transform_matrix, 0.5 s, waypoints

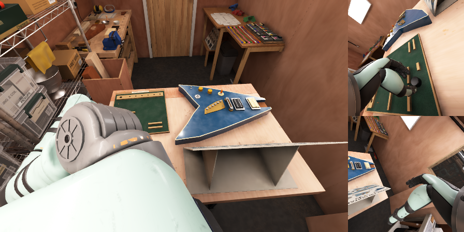R 338 38 574, 0 0 -100, 100 0 0, 81, tips 13 -10 103, 18 89 104, 3 90 105. L 20 573 46, 0 0 -100, -100 -8 0, 32, tips 13 -17 104, 20 -62 106, 5 -62 105. Base. Head 60 49. Camera 29 70 604, 33 57 -75, 87 -50 0
right matrix: -0.002 1.000 0.000 0.338 1.000 0.002 -0.001 0.038 -0.001 0.000 -1.000 0.574; gripper: 0.081; thumb: 0.013 -0.010 0.103; index: 0.018 0.089 0.104; middle: 0.003 0.090 0.105
left matrix: 0.082 -0.997 0.003 0.020 -0.997 -0.082 -0.003 0.573 0.003 -0.003 -1.000 0.046; gripper: 0.032; thumb: 0.013 -0.017 0.104; index: 0.020 -0.062 0.106; middle: 0.005 -0.062 0.105
base: 0.000 0.000 0.000
head: 1.052 0.850

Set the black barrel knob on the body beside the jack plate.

right matrix: -0.002 1.000 0.000 0.338 1.000 0.002 0.000 0.038 0.000 0.000 -1.000 0.574
left matrix: 0.082 -0.997 0.004 0.020 -0.997 -0.082 -0.005 0.568 0.005 -0.003 -1.000 0.027; middle: 0.005 -0.061 0.105
head: 1.049 0.849
